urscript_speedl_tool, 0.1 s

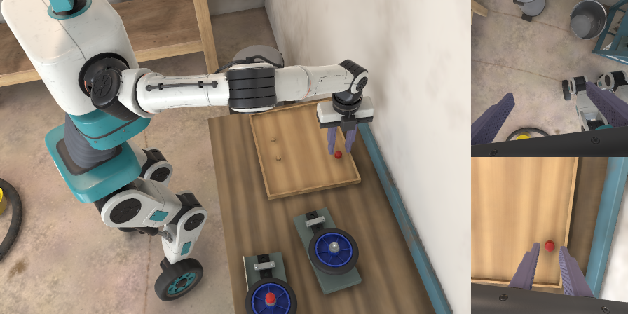R 186 946 715, 0 100 0, 100 0 9, 35. L -411 741 1259, 0 100 0, 57 0 -82, 128. Base. Camera 994, -8 80 60, 99 10 0

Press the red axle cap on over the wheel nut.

speedl(in_tool([0.008, -0.005, 0.076, 0.00, 0.00, 0.00]), a=5) # right
rq_move(186) # right
speedl(in_tool([0.000, 0.000, 0.000, 0.00, 0.00, 0.00]), a=5) # left
rq_move(0) # left
set_base([0.000, 0.000, 0.00])
